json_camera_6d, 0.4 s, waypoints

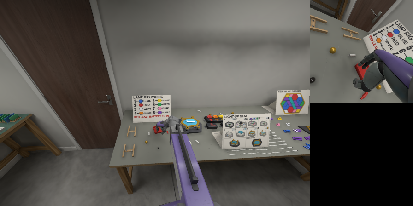R 46 261 945, 1 81 58, -74 -39 55, 40, tips 15 19 122, 23 74 123, 6 74 123, -9 31 78, -18 32 70. Base. Camera 1703, 0 -82 -57
{"arm": {"position": [0.046, 0.261, 0.945], "rotation": [-0.672, 0.436, -0.599, -0.741, -0.385, 0.551], "gripper": 0.040, "thumb": [0.015, 0.019, 0.122], "index": [0.023, 0.074, 0.123], "middle": [0.006, 0.074, 0.123], "ring": [-0.009, 0.031, 0.078], "little": [-0.018, 0.032, 0.070]}, "base": [0.000, 0.000, 0.000]}

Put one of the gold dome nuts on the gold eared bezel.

{"arm": {"position": [-0.078, 0.324, 0.921], "rotation": [-0.436, 0.520, -0.735, -0.900, -0.251, 0.356], "gripper": 0.038, "thumb": [0.015, 0.021, 0.122], "index": [0.023, 0.074, 0.123], "middle": [0.006, 0.074, 0.123], "ring": [-0.009, 0.031, 0.077], "little": [-0.018, 0.032, 0.071]}, "base": [0.000, 0.000, 0.000]}
